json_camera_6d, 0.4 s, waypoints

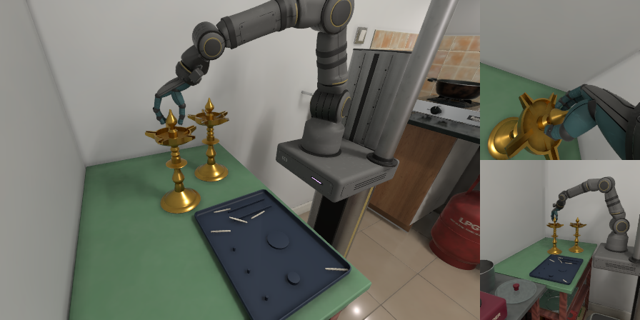R -183 -107 582, -2 88 47, -99 -8 9, 34, tips 13 16 105, 18 63 105, 4 62 105. Base. Camera 467, 4 -88 -48
{"arm": {"position": [-0.183, -0.107, 0.582], "rotation": [-0.121, 0.468, -0.876, -0.992, -0.079, 0.095], "gripper": 0.034, "thumb": [0.013, 0.016, 0.105], "index": [0.018, 0.063, 0.105], "middle": [0.004, 0.062, 0.105]}, "base": [0.000, 0.000, 0.000]}

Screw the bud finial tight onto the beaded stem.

{"arm": {"position": [-0.184, -0.108, 0.582], "rotation": [0.665, 0.374, -0.647, -0.746, 0.296, -0.596], "gripper": 0.034, "thumb": [0.013, 0.016, 0.105], "index": [0.018, 0.063, 0.105], "middle": [0.004, 0.062, 0.105]}, "base": [0.000, 0.000, 0.000]}
